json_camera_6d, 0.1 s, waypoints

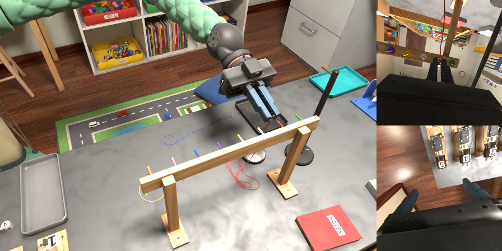R -544 335 255, 1 68 73, 92 -29 26, 110. L 167 -24 578, 39 82 -42, 92 -30 26, 9. Camera 586, -1 -68 -73
{"right": {"position": [-0.544, 0.335, 0.255], "rotation": [-0.394, -0.669, 0.630, 0.919, -0.295, 0.262], "gripper": 0.110}, "left": {"position": [0.167, -0.024, 0.578], "rotation": [-0.092, 0.484, 0.870, 0.917, -0.299, 0.263], "gripper": 0.009}}

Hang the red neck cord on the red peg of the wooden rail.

{"right": {"position": [-0.543, 0.335, 0.255], "rotation": [-0.395, -0.668, 0.631, 0.919, -0.295, 0.262], "gripper": 0.110}, "left": {"position": [0.168, -0.023, 0.576], "rotation": [-0.092, 0.486, 0.869, 0.917, -0.298, 0.264], "gripper": 0.009}}
